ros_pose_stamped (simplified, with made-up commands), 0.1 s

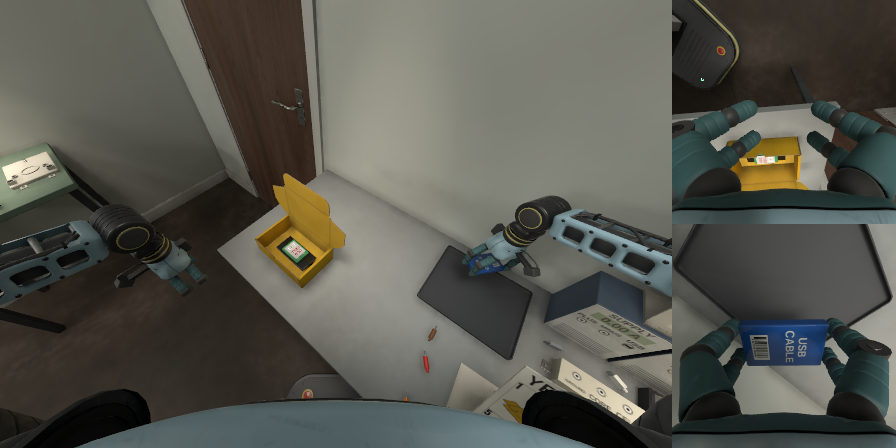R 431 -428 878, 0 0 -100, -17 99 0, 84, tips 19 -51 131, 19 50 131, -19 50 131, -19 -51 131. L 375 364 925, 8 0 -100, 70 71 5, 49, tips 19 33 116, 19 -32 116, -19 -33 116, -19 33 116. Base. Head 0 52. Camera 128 0 1453, 62 0 -79, 0 -100 0
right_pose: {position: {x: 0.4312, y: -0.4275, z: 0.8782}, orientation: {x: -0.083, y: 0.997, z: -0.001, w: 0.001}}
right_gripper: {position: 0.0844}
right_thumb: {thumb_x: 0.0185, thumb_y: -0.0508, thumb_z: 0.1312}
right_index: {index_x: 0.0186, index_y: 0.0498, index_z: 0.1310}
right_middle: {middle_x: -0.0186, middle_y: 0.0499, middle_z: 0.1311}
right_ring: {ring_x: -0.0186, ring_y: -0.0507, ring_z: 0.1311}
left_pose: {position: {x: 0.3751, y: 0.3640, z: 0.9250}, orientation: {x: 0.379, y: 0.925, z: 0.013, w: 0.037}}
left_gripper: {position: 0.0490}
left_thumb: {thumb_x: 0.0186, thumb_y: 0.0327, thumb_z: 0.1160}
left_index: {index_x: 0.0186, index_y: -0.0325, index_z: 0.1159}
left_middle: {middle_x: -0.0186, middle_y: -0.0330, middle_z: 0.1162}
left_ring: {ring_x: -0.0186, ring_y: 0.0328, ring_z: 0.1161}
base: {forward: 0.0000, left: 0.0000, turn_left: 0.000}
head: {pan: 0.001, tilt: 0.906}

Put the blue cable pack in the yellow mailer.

right_pose: {position: {x: 0.4341, y: -0.4096, z: 0.8796}, orientation: {x: -0.267, y: 0.964, z: 0.000, w: 0.000}}
right_gripper: {position: 0.0699}
right_thumb: {thumb_x: 0.0185, thumb_y: -0.0433, thumb_z: 0.1320}
right_index: {index_x: 0.0186, index_y: 0.0367, index_z: 0.1319}
right_middle: {middle_x: -0.0186, middle_y: 0.0367, middle_z: 0.1319}
right_ring: {ring_x: -0.0186, ring_y: -0.0369, ring_z: 0.1320}
left_pose: {position: {x: 0.3751, y: 0.3639, z: 0.9250}, orientation: {x: 0.379, y: 0.925, z: 0.013, w: 0.037}}
left_gripper: {position: 0.0485}
left_thumb: {thumb_x: 0.0186, thumb_y: 0.0343, thumb_z: 0.1163}
left_index: {index_x: 0.0186, index_y: -0.0334, index_z: 0.1160}
left_middle: {middle_x: -0.0186, middle_y: -0.0334, middle_z: 0.1163}
left_ring: {ring_x: -0.0186, ring_y: 0.0337, ring_z: 0.1162}
base: {forward: 0.0001, left: 0.0000, turn_left: 0.000}
head: {pan: 0.003, tilt: 0.906}
